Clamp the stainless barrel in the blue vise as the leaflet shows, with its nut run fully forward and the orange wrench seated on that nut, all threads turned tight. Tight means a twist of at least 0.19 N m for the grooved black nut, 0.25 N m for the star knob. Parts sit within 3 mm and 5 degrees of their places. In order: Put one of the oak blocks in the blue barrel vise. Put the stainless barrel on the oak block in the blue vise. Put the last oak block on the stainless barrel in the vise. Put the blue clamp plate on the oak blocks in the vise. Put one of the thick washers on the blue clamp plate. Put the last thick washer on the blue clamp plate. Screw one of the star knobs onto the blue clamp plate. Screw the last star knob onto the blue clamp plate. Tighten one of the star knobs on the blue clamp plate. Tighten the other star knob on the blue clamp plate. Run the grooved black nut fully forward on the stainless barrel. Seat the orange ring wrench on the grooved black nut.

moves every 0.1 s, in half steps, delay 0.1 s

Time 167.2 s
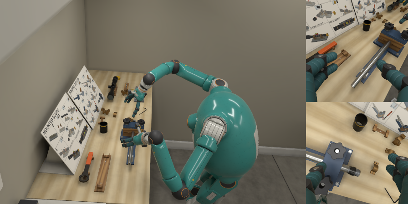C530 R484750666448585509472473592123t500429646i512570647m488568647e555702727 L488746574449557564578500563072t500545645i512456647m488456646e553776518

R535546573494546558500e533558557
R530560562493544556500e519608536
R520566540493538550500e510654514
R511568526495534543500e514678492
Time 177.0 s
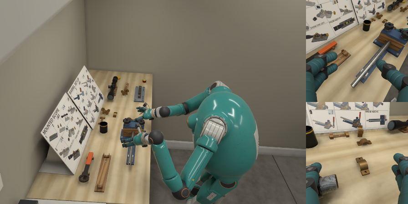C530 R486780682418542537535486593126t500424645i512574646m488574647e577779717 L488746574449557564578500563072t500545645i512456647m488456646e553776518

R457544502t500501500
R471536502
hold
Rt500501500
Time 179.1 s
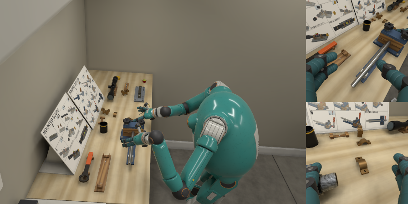C530 R489779682417542537535486593126t500424646i512574646m488574647e578779718 L489746574449557564578500563072t500545645i512456647m488456646e553776518

R457544504
R472536504
R490528503t500502499
hold
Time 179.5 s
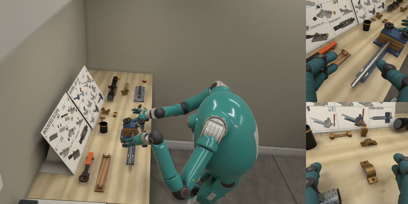C530 R480783682418544537535487593126t500424645i512574646m488574647e575778716 L488746574449557564578500563072t500545645i512456647m488456646e553776518

hold
R486484502t500505500i500495500m500496500
R474446505510496499500t500512500i500487500m500488500e468468505
R479412508509482504500t500513500i500488500m500488500e473454530
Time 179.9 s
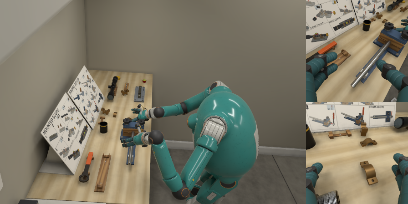C530 R480783683419546537534485593126t500427645i512573646m488573647e574778716 L488746574449557564578500563072t500545645i512456647m488456646e553776518

R496408507509466502500t500510500i500488500m500489500e495452557
R511424503508446500500t500506500i500488500m500489500e525454582
R518438497508430500500t500505500i500488500m500489500e547446601
R521458492506422500500t500504500i500488500m500489500e561438605
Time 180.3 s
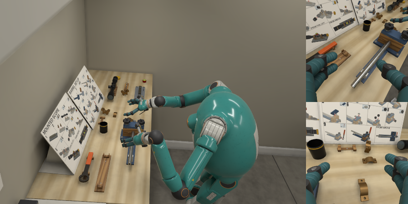C530 R478763684411543514505479598096t500442645i512555647m488556647e576765732 L488746574448557564578500563072t500545645i512456647m488456646e553776518

R520474490506422498500t500505500i500488500m500489500e560428595
R518488491506428498500t500507500i500488500m500488500e553426576
R517496493504434499500t500509500i500488500m500488500e540424559
R515508494504440499500t500509500i500495500m500490500e527428544
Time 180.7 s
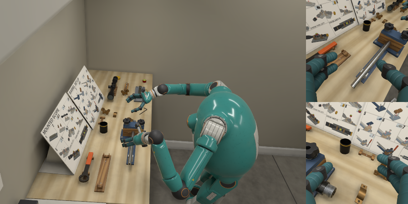C530 R482758681415545472458475587079t500447645i512543647m488544647e584753746 L488746574449557564578500563072t500545645i512456647m488456646e553776518

R512514497504448499500t500509500i500495500m500495500
R508518498502452499500t500509500m500496500
R508524498502452499500t500510500e491498496
R509532495504448499500t500503500i500496500m500495500e481548476
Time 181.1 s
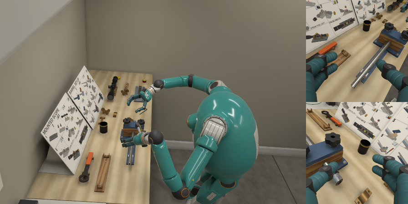C530 R485761680435547440425473560058t500459645i512535647m488535647e587741753 L488746574449557564578500563072t500545645i512456647m488456646e553776518

R512542492506444498500t500509499i500491499m500491499e469576457
R512554490504438499500t500502500i500498500m500498500e456564446
R512572490506430500500i500502500m500503500
R511568488504438501500m500505500
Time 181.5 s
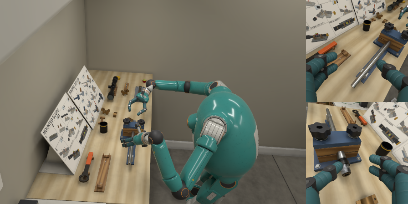C530 R489771678466550420406473523047t500466645i512530646m488530647e578754742 L488746574448557564578500563072t500545645i512456647m488456646e553776518

R509538493502466499500
R504512499
hold
hold
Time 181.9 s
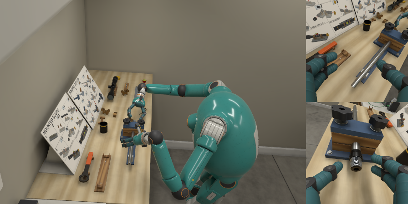C530 R490778676485551415404472501051t500465645i512533647m488534647e573754738 L488746574449557564578500563072t500545645i512456647m488456646e553776518

hold
R498514478t500503500i500497500m500497500
R496528457i500498500m500498500
R496530455t500510498i500492499m500492499
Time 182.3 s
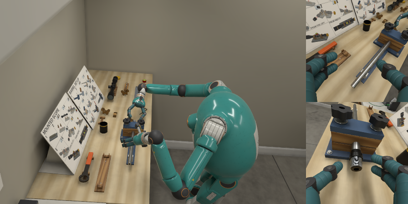C530 R490780673485551415404473501049t500466645i512533647m488533647e572756736 L488746574449557564578500563072t500545645i512456647m488456646e553776518

R495520466t500502500i500498500m500498500
R496512480t500509498i500493499m500493499
Rt500498501i500501501m500500501
hold
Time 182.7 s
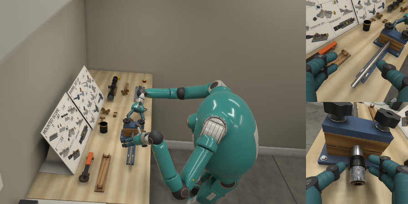C530 R489784667484551415404473501037t500473644i512527646m488528646e571758734 L488746574449557564578500563072t500545645i512456647m488456646e553776518

hold
Rt500504500i500496500m500496500
Rt500505500i500494500m500494500
Rt500505500
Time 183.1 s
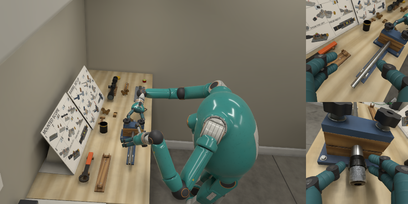C530 R489784667484551415404473501038t500472645i512527647m488527647e571758734 L488746574449557564578500563072t500545645i512456647m488456646e553776518

Rt500505500i500494500m500494500
Rt500505500i500494500m500494500
Rt500500501i500494500m500494500
Rt500499500i500497500m500499500
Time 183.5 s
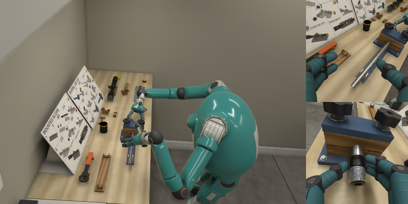C530 R489784667484551415404473501027t500477646i512521647m488522647e571758734 L488746574449557564578500563072t500545645i512456647m488456646e553776518

Rt500510497i500494498m500493498
Rt500520493i500488495m500486495
Rt500526489i500482492m500481492
R500500500499500498500t500524489i500483493
R499498502499500490500i500482493m500480492
R499496502498500478500
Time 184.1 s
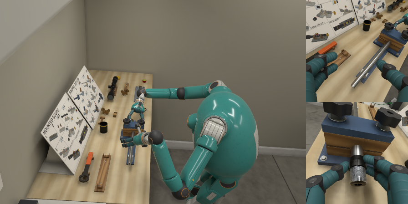C530 R489784667485551415403474501023t500479645i512519646m488520647e571758733 L488746574449557564578500563072t500545645i512456647m488456646e553776518

R499496502500500469500
R499496502500500465500
R499498502500500463500
R497498503499500461500
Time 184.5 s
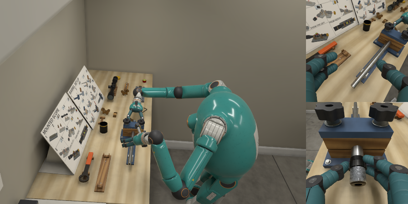C530 R489784667499552415400500501023t500479645i512518646m488521647e564754729 L488746574449557564578500563072t500545645i512456647m488456646e553776518

R496502501499498461500
R499502502500500465500
R501504502502500477500t500523490i500486495m500478492
hold
